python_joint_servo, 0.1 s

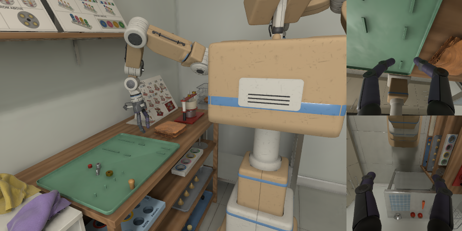R joints 141 -10 -100 90 -68 49 106, 281 13 330, 0 0 -100, 0 100 0, 126, tips 0 -74 146, 0 74 147. L joints 48 138 -107 113 -39 23 -101, -47 567 105, 4 -19 -98, 97 24 0, 42, tips 0 30 146, 0 -29 146. Torso joints 544. Base. Camera -873 -55 518, 83 46 -33, 47 -88 -5
right.servo_j([2.454, -0.178, -1.748, 1.574, -1.180, 0.851, 1.849])
right.gripper.move(0.126)
right.move_thumb(0.000, -0.074, 0.146)
right.move_index(0.000, 0.074, 0.147)
left.servo_j([0.845, 2.416, -1.865, 1.977, -0.673, 0.402, -1.763])
left.gripper.move(0.042)
left.move_thumb(0.000, 0.030, 0.146)
left.move_index(0.000, -0.029, 0.146)
torso.move(0.544)
base.move(0.000, 0.000, 0.000)

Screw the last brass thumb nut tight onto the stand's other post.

right.servo_j([2.453, -0.183, -1.754, 1.565, -1.179, 0.853, 1.844])
left.servo_j([0.844, 2.412, -1.861, 1.975, -0.675, 0.402, -1.759])
left.move_index(0.000, -0.029, 0.147)
base.move(-0.048, -0.022, 0.000)
